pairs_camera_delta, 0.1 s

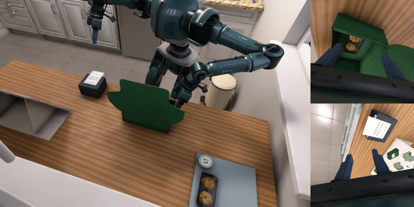R -337 -354 1052, -27 80 54, 29 60 -74, 45. L 93 2 912, -40 63 66, -13 67 -73, 92. Base. Camera 1621, 3 -66 -75

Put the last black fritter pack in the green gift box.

R: position x=+0 y=+0 z=+0 | L: position x=+57 y=+20 z=-22 rotation rx=+0.3 ry=-7.6 rz=-8.6
